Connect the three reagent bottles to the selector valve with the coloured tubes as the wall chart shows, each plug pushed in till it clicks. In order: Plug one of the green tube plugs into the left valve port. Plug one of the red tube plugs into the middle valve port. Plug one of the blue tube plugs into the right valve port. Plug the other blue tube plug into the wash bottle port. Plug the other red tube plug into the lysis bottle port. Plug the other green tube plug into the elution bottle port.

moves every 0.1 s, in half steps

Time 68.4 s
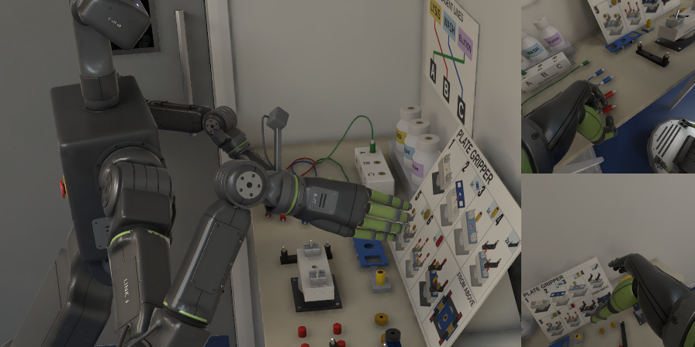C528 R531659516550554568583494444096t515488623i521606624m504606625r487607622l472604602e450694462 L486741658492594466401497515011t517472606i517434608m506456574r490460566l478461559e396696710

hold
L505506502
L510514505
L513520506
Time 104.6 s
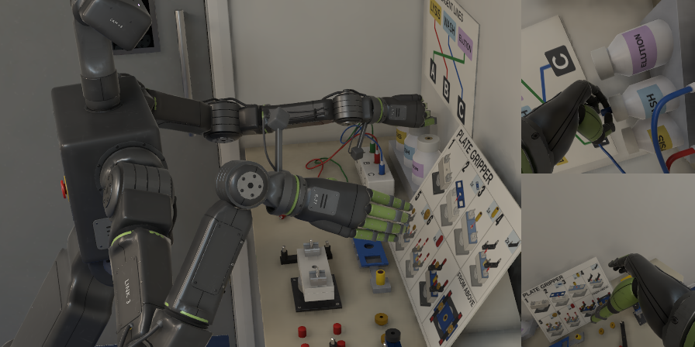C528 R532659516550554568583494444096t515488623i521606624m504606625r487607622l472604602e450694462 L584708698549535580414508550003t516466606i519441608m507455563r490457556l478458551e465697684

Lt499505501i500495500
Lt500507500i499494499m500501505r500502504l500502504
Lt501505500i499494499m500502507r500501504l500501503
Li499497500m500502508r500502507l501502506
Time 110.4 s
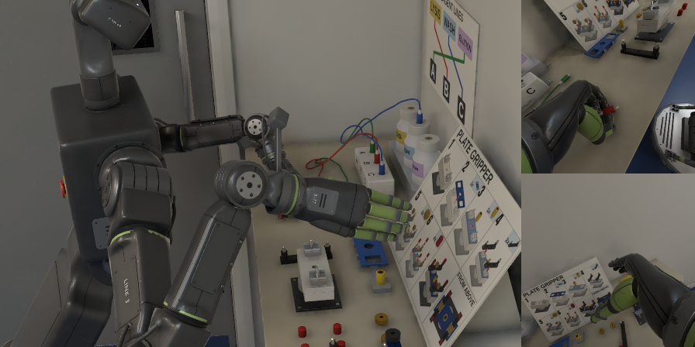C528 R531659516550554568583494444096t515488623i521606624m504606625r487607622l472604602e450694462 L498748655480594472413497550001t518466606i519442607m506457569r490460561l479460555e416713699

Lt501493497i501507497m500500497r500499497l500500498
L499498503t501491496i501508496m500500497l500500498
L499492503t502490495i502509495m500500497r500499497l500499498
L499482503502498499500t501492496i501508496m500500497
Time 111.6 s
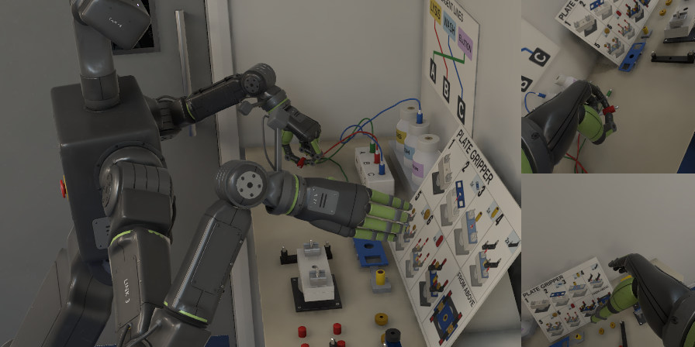C528 R531659516550554568583494444096t515488623i521606624m504606625r487607622l472604602e450694462 L513717667506600501412505547003t518466606i519442607m506454563r490458556l478458551e426703705

L564436549526500479500
L564442550527498481500i500505497
L567444552527498481500t501494498i501507497
L569450553527500481500t500493497i501508496
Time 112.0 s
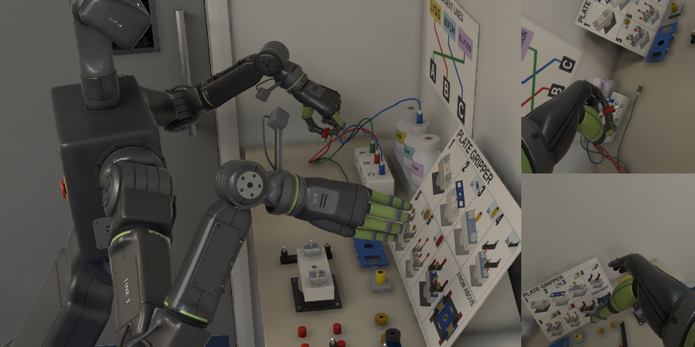C528 R532659516550554568583494444096t515488623i521606624m504606625r487607622l472604602e450694462 L526706677517597519412507548003t518466606i518442607m506454563r490458556l478458551e437697705

L570454555529500480500t501491496i502509496
L573458556529500480500t501490495i502509495
L573460558529500480500t501489494i502510494
L575466557530500482500
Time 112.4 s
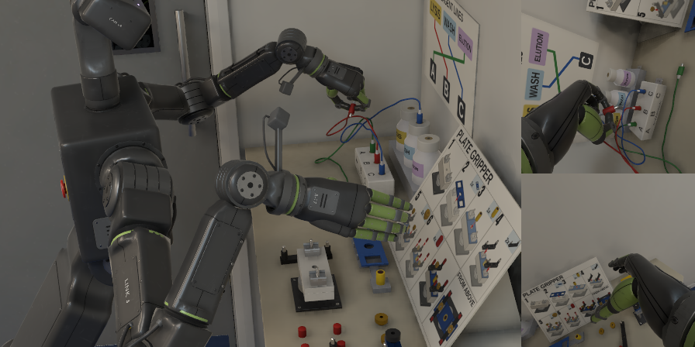C528 R532659516550554568583494444096t515488623i521606624m504606625r487607622l472604602e450694462 L545696692531586541414508550002t518466606i519443607m506454563r490458556l478458551e446692703

L575470557530500482500t501488494i502512494
L577476561530500482500
L579482560531502482500
L579490562531502482500
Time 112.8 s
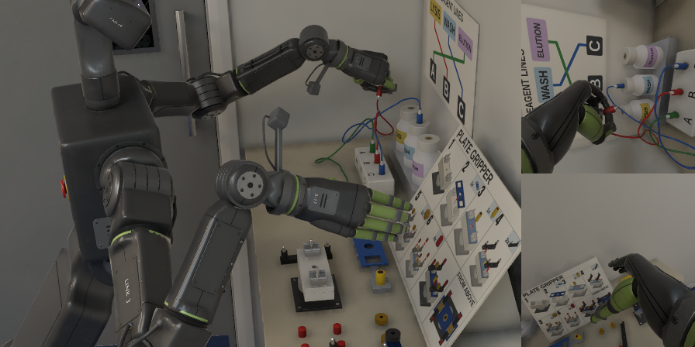C528 R532659516550554568583494444096t515488623i521606624m504606625r487607622l472604602e450694462 L563691706541570558415506552002t518465606i519443608m506454563r490458556l478458551e455687699

L579496562530502484500
L575512557530502484500
L567526552532500483500
L547540540532500483500
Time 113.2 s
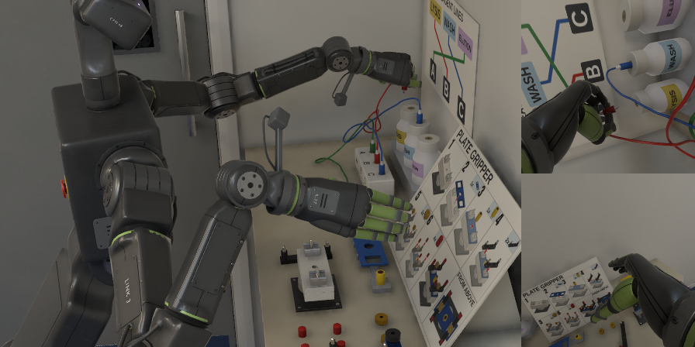C528 R532659516550554568583494444096t515488623i521606624m504606625r487607622l472604602e450694462 L580694718547551572415503553002t518466606i519443608m506454563r490458556l478458551e464685692

L528544523531502486500
L511538511524502489500
L501526502516502492500t501490495i501510494r499499500
L497512499509502495500t501493497i501507497
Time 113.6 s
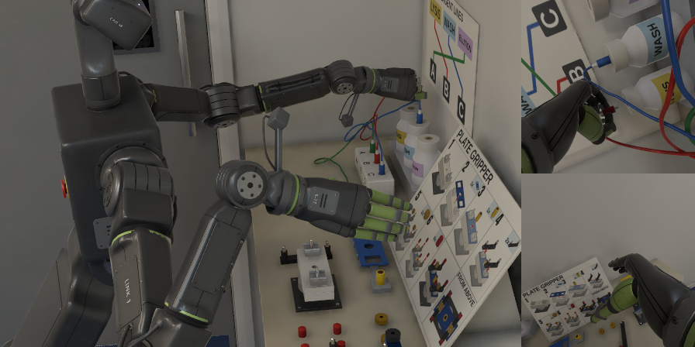C528 R532659516550554568583494444096t515488623i521606624m504606625r487607622l472604602e450694462 L582701721551535578416500555002t518466606i518443607m506454563r490457556l478458551e464689690

Lt500494498i501506498
hold
hold
hold
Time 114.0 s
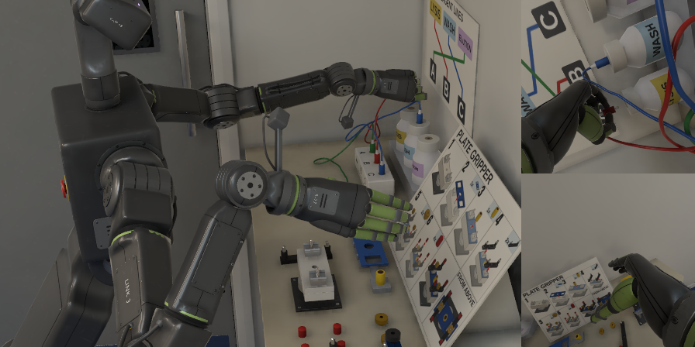C528 R532659516550554568583494444096t515488623i521606624m504606625r487607622l472604602e450694462 L583701720552534578417500555003t517466606i518443609m506454563r490457556l478458551e464690690

Li501507496
hold
hold
L498504501
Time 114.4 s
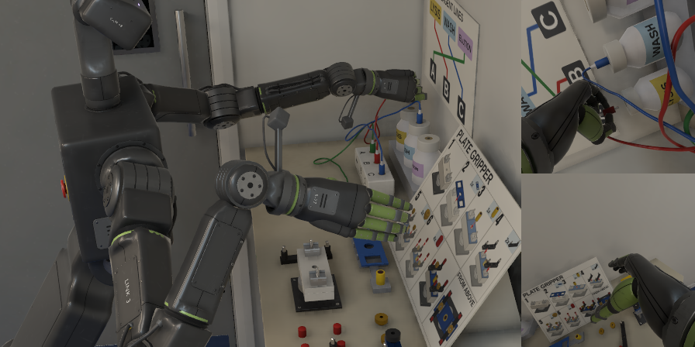C528 R532659516550554568583494444096t515488623i521606624m504606625r487607622l472604602e450694462 L583701720552535578417500555003t517466607i518443608m506454563r490457556l478458551e464690689

L497510499501500497500
L497514499
L497512499501500497500
L498510501t501492496i502508496
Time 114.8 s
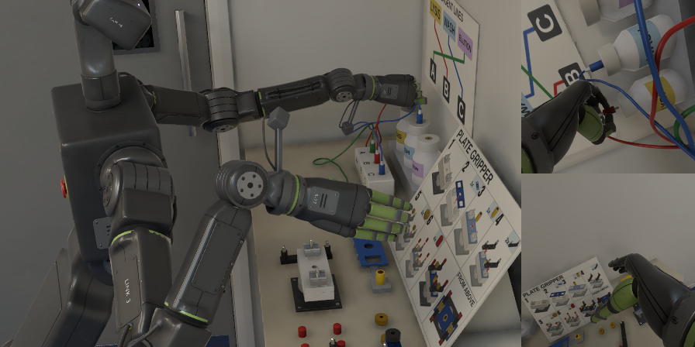C528 R532659516550554568583494444096t515488623i521606624m504606625r487607622l472604602e450694462 L583703720552533578417501555003t517466607i518443608m506454563r490457556l478458551e463692689

L498512501t501490495i502509495
L498510501t501489495i502510495
L496510501t502488495i502511494
L497508503500498500500t502487494i502512493
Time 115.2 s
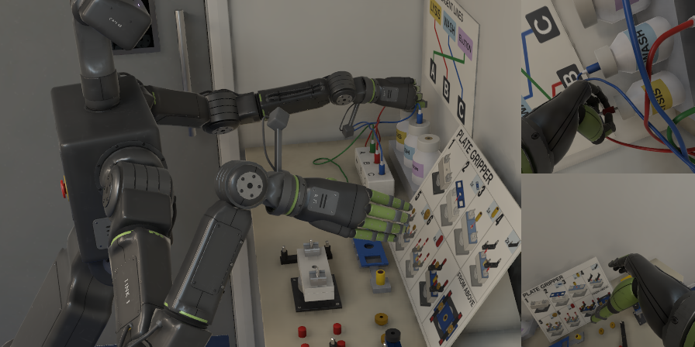C528 R531659516550554568583494444096t515488623i521606624m504606625r487607622l472604602e450694462 L583705720553533578417502555002t517465606i521443608m506454563r490457556l478458551e463693688

Lt502487493i502513492
hold
hold
hold
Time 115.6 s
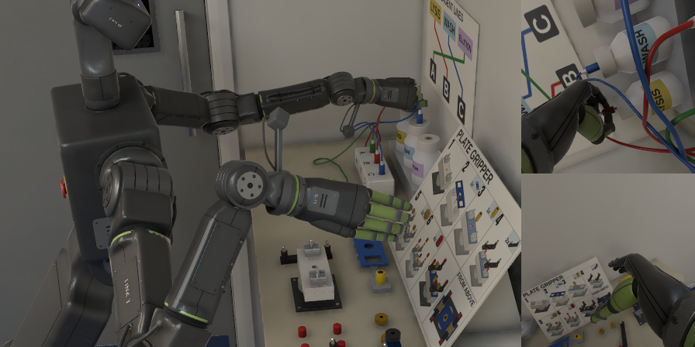C528 R532659516550554568583494444096t515488623i521606624m504606625r487607622l472604602e450694462 L583705720552533579416502555001t516465606i518443608m506454563r490457556l478458551e464693688

L495506504497500499500
L493508505496500495500t503482490i504518489
L490510506493500494500t504480488i505519487
L490514508493500494500
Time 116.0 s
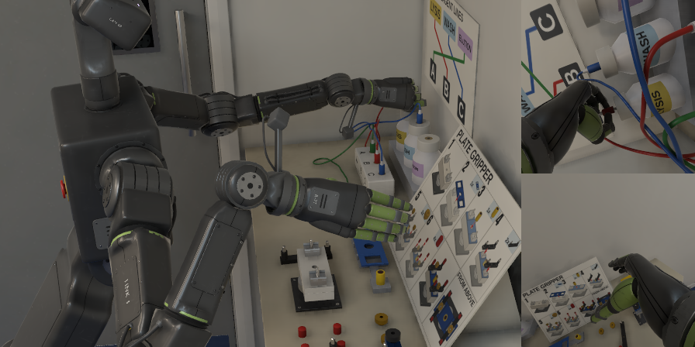C528 R532659516550554568583494444096t515488623i521606624m504606625r487607622l472604602e450694462 L582705720554534577417508555001t516465606i518443608m506454563r490457556l478458551e462694688

L491518510494500496500t504480487
L492522507
L493526509
L495530508
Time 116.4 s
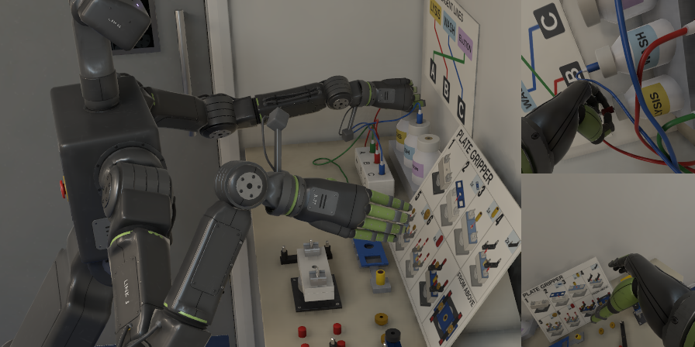C528 R531659515550553568583494444096t515488623i521606624m504606625r487607622l472604602e450694462 L582706720555534576417511555001t516464606i518442608m506454563r490457556l478458551e462695688

L495532508499498503500
L493532509
L493528509
hold
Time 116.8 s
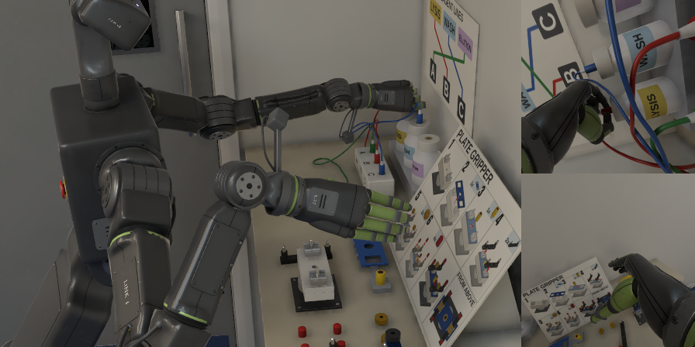C528 R531659515550553568583494444096t515488623i521606624m504606625r487607622l472604602e450693462 L582707720555534576417512555000t515464605i518442608m506454563r490457556l478458551e462696688

hold
L495520508
L494512507
L493504505
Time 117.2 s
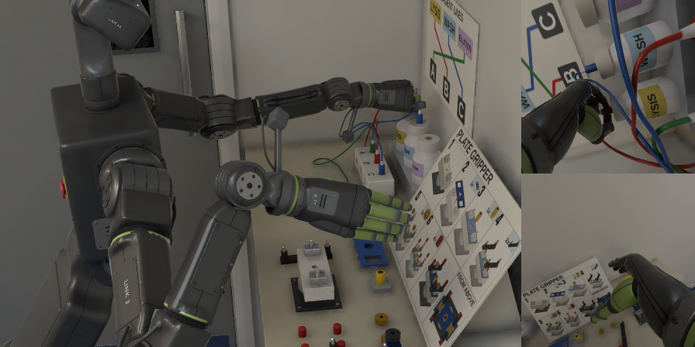C528 R531659516550554568583494444096t515488623i521606624m504606625r487607622l472604602e450693462 L582707720555535576417511555001t515464606i518442608m506454563r490457556l478458551e462696688

L495498504t505481488
Lt504487493i503514491m500501503r500501502l500501501
Lt502498498i501502497m500501506r500501503l501502505
L493500505t501507500i499493499m500502509r500502508l500501506
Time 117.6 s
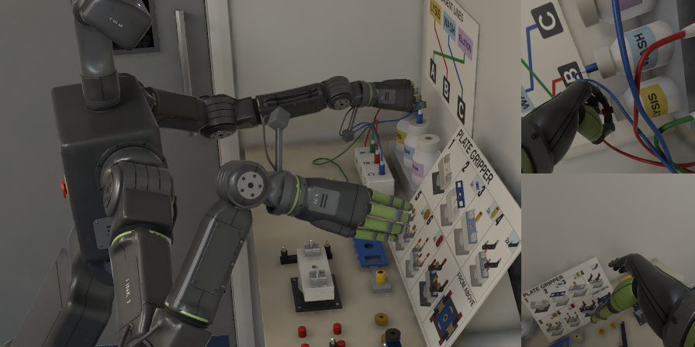C528 R532659516550554568583494444096t515488623i521606624m504606625r487607622l472604602e450694462 L582707720554535576417511554001t517464606i519441608m506456567r490458558l478460553e462696688

Lt501508501i499492500m500500506r500502507l501502507
Lt501509501i499493500m500500506
Lt500504501i499495501m500500502r500501503l501501503
Lt500501500i499497500m500501503
L497496499t500499500
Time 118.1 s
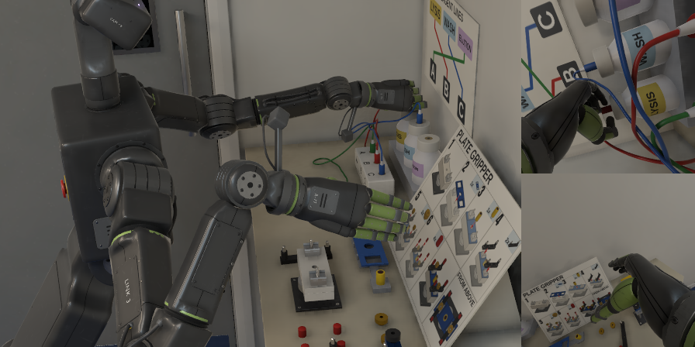C528 R532659516550554568583494444096t515488623i521606624m504606625r487607622l472604602e450694462 L582707721554535576417510554014t517473607i517432608m506456573r490460566l479461559e461696688

L494494496i500500499
L492490495i500501500
L492482495498500501500i500502500
L493470492494498500500
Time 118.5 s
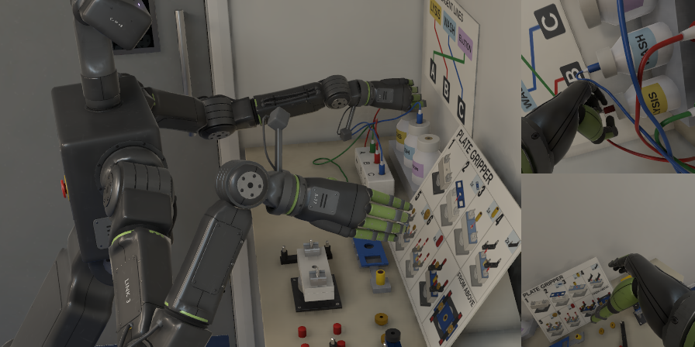C528 R532659516550554568583494444096t515488623i521606624m504606625r487607622l472604602e450694462 L581706720554536576417510554012t517472606i517432608m506457575r490460566l479461560e460696689

L490446485484496502500i500502500
L483428477472494504500
L467422459464492507500
L454432442462492508500
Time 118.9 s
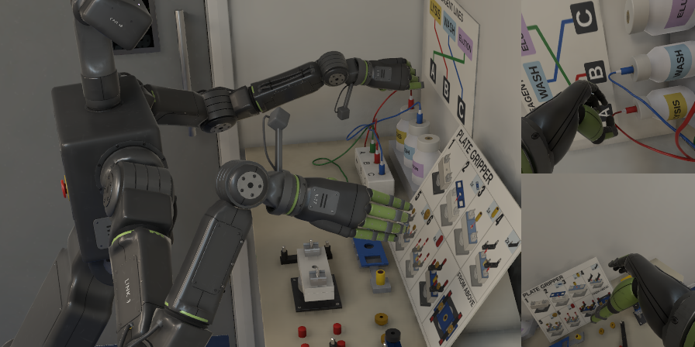C528 R532659516550554568583494444096t515488623i521606624m504606625r487607622l472604602e450694462 L577693713550551570414518548011t517472606i517434608m506457575r490460566l479461560e461692691

L447456428463492510500
L443482419463490510500
L443506417462490512500
L442524421462490512500
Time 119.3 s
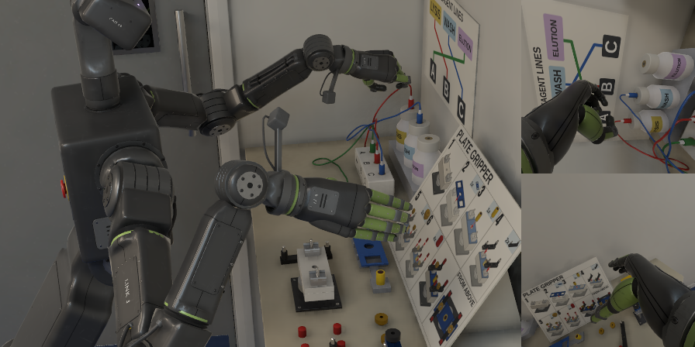C528 R532659516550554568583494444096t515488623i521606624m504606625r487607622l472604602e450694462 L565689696541572556410523536011t517472606i517434608m506457575r490460566l479461560e460695690

L445540424462490512500
L449550428462488512500
L453560432465488514500e487538482
L455566438465488514500
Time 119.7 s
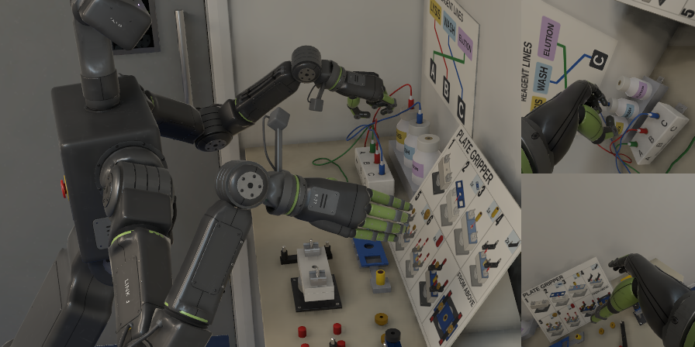C528 R532659516550554568583494444096t515488623i521606624m504606625r487607622l472604602e450694462 L554699679530588537405523522011t517472606i517434608m506457575r490460566l479461560e457703687

L457574444463490514500
L461578449463490516500
L466582455465488515500
L470586460465488515500
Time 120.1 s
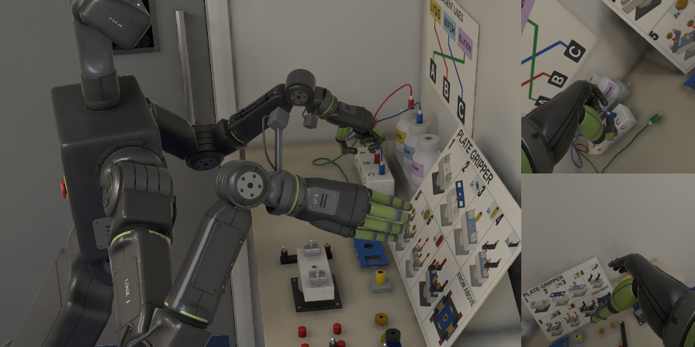C528 R532659516550554568583494444096t515488623i521606624m504606625r487607622l472604602e450694462 L546715668519597517402518510011t517472606i517434608m506457575r490460566l479461560e451714681

L475588467466488517500
L480584476466488517500
L485572484468488517500
L489558494470488516500
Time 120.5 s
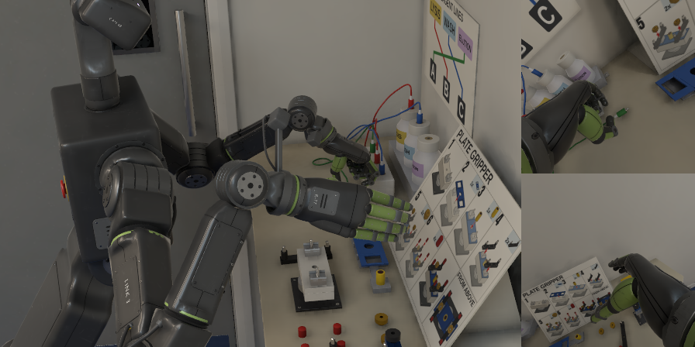C528 R532659516550554568583494444096t515488623i521606624m504606625r487607622l472604602e450694462 L540735660505599490400505496011t517472606i517434608m506457575r490460566l479461560e446721676

L495538498475492512500
L497520503482494509500
L497508503491496505500
L498500501496498501500
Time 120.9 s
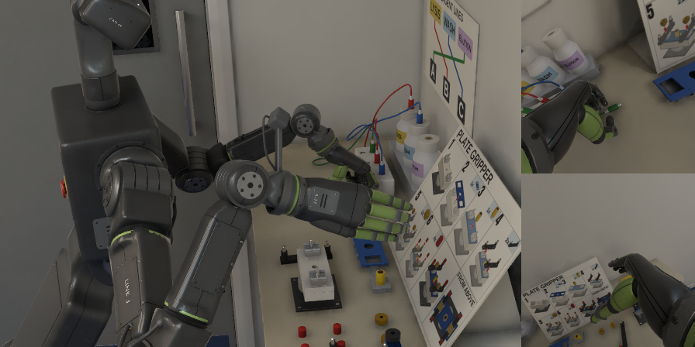C528 R532659516550554568583494444096t515488623i521606624m504606625r487607622l472604602e450694462 L540741659499597476400496491011t517472606i517434608m506457575r490460566l479461560e446722674

L498498501
hold
L498500501
L502508499
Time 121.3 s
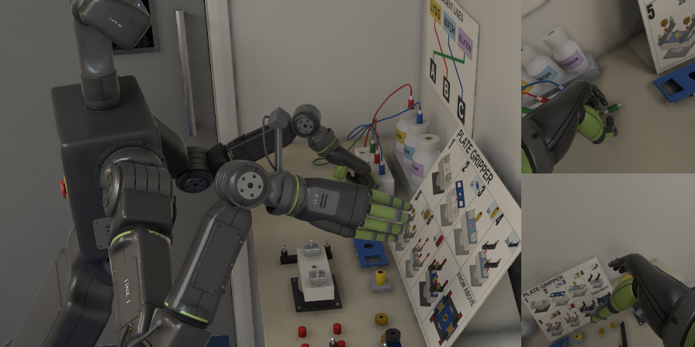C528 R532659516550554568583494444096t515488623i521606624m504606625r487607622l472604602e450694462 L540741659499597475400496491011t517472606i517434608m506457575r490460566l479461560e446722674

L505516496
L504522494500498500500
L501522497
L496516501
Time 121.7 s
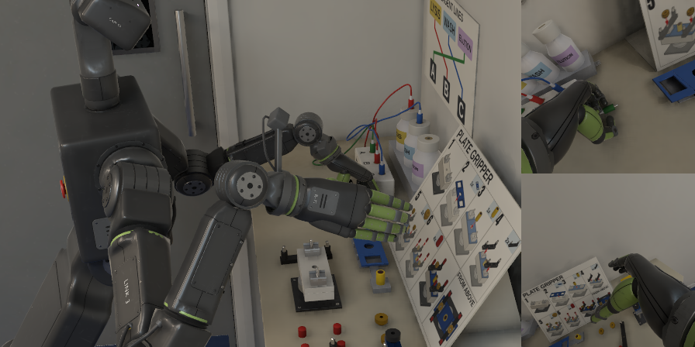C528 R531659516550553568583494444096t515488623i521606624m504606625r487607622l472604602e450694462 L541746657499597475401497490011t517472606i517434608m506457575r490460566l479461560e446723672

L493512503
L493510503
L494508500
hold
